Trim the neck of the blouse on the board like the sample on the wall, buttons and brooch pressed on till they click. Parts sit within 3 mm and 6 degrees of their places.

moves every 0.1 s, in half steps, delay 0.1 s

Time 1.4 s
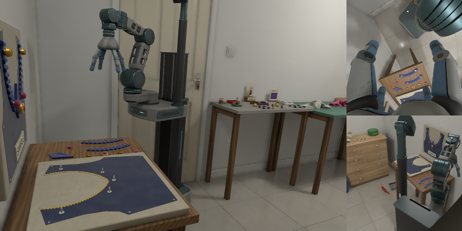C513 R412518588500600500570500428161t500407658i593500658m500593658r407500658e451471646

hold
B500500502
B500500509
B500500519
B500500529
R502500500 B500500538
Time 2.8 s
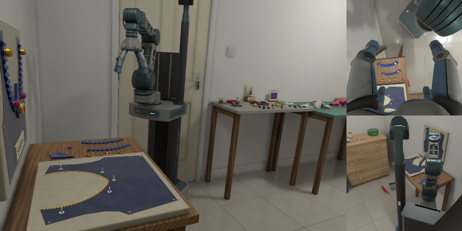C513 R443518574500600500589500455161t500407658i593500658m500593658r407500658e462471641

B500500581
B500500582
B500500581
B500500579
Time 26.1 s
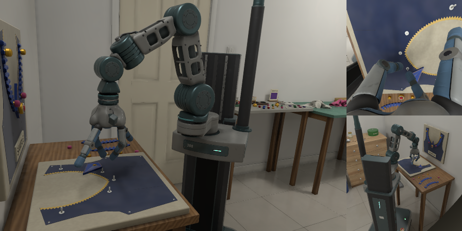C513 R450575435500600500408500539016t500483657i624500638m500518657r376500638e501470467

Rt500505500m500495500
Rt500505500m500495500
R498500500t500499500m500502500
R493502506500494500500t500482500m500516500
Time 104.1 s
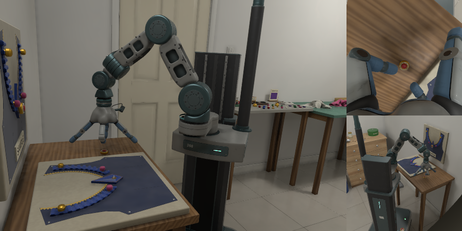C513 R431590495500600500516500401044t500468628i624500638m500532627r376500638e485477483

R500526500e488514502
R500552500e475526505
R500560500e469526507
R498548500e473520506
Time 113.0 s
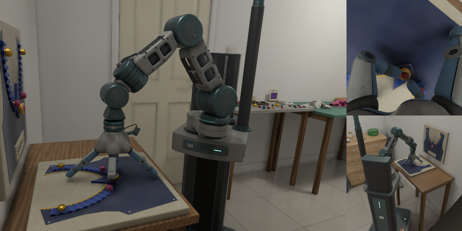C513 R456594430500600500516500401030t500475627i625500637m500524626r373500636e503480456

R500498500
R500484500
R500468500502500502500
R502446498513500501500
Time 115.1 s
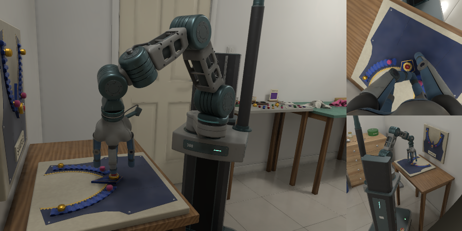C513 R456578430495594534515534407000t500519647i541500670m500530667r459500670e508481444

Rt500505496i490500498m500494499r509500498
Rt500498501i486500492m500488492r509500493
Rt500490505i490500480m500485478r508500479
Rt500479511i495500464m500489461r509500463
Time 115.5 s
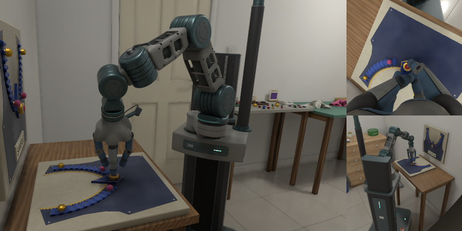C513 R456578430495594534515534407000t500521648i520500665m500530666r477500665e508481444

Rt500482509i503500463m500493463r501500463
Rt500486507i505500474m500493472r496500474
Rt500495501m500499485
Rt500494502i502500495m500500493r497500495
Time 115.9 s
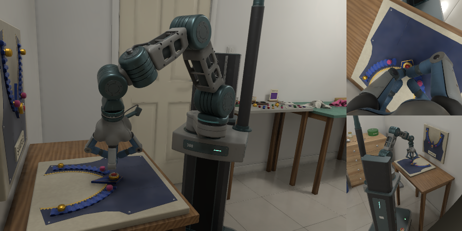C513 R456578430495594534515534407000t500504656i519500628m500522629r481500628e508481444

Rt500495502r499500498
R500508500
R500520500500500502500
R500528498t500501500
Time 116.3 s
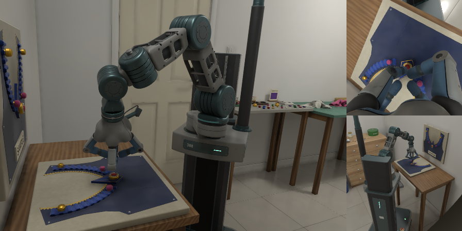C513 R456579430495594534515534407004t500499658i521500625m500522624r479500625e508481444

R500530498m500499500
R500528500
R500522502
R500520500
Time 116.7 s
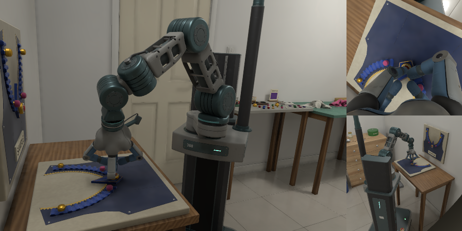C513 R456585430494594534515535407002t500500658i521500625m500521624r479500625e506483443

R500520500
R500526500
R500530498
R500534498
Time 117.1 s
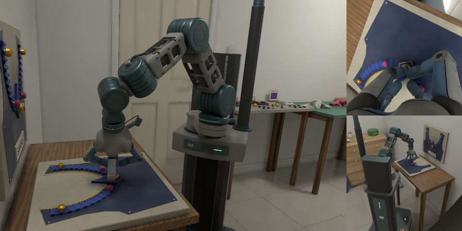C513 R456585430494594534514535407002t500500657i521500625m500521624r479500625e506484442

hold
hold
R500522500
R498508502497498496500t500501500
R495480513487498495500
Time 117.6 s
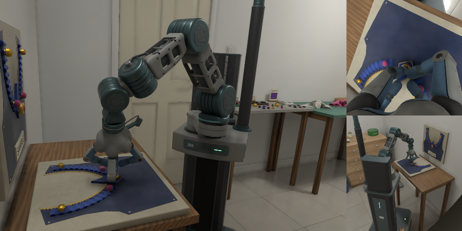C513 R456585430493594534514535407003t500499658i521500625m500521624r479500625e506484442

R490450531476498495500
R479434564471500496500
R470440590470500494500e521456592
R461454606470500494500
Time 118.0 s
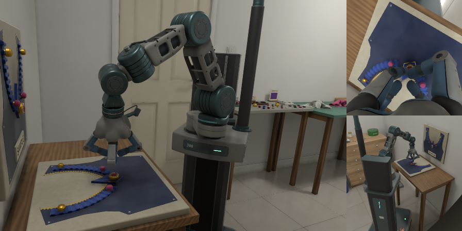C513 R454578436496598522516522404002t500500658i521500625m500521624r479500625e509476453

R458462613472500496500
R459468615479500496500
R459470615487500497500
R458470613
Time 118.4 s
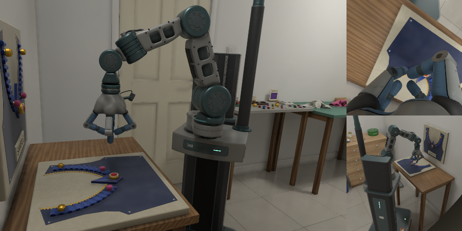C513 R446569458499600503517503401002t500500658i521500625m500521624r479500625e510471469

R460470609
R465474597
R472478580
R479484556
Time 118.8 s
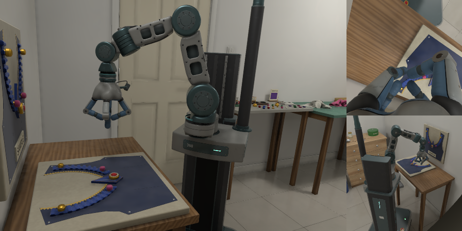C513 R438563480500600500517500401002t500500658i521500625m500521624r479500625e505470476

R487490535
R495496515
hold
R500500500
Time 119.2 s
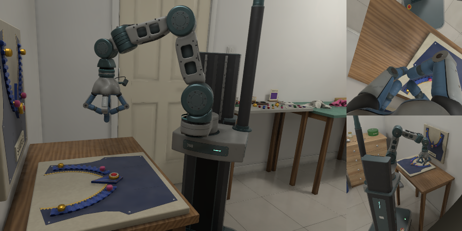C513 R435561489500600500517500401002t500500658i521500625m500521624r479500625e502470478

hold
hold
Rt500495502i502500504m500502504r498500504
Rt500472509i515500521m500515521r485500521
Rt500446510i543500534m500542534r457500534
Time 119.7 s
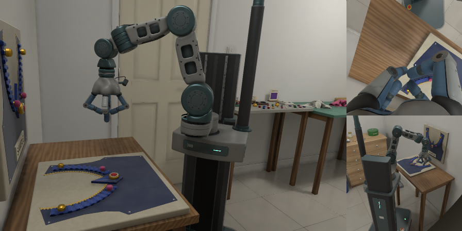C513 R435561489500600500517501401006t500498659i522500627m500522626r479500627e502470478

Rt500421500i560500529m500560530r440500529
Rt500439494i554500515m500554515r445500515
Rt500458489i534500502m500535502r465500502
Ri520500497m500520497r480500497
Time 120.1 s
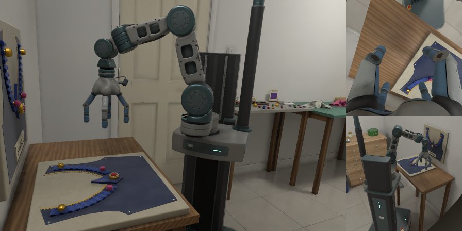C513 R435561489500600501517501401142t500419662i580500660m500580660r420500660e502470478

hold
Rt500497499
hold
Ri501500500
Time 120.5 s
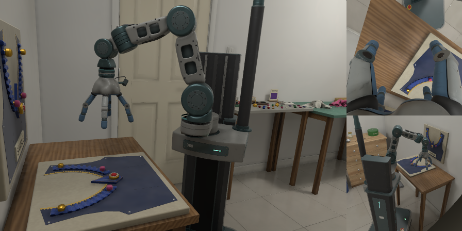C513 R435561489500600501517501401161t500406657i593500657m500593658r407500658e502470478

hold
hold
hold
hold
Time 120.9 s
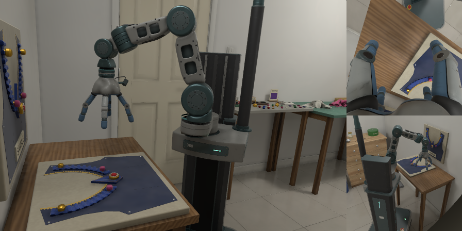C513 R435561489500600500517501401161t500406657i594500657m500594657r407500657e502470478

hold
hold
hold
hold
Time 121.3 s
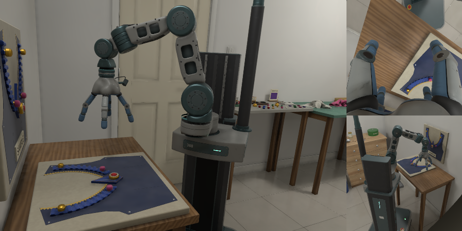C513 R435561489500600500517501401161t500406657i594500657m500594657r407500657e502470478

done
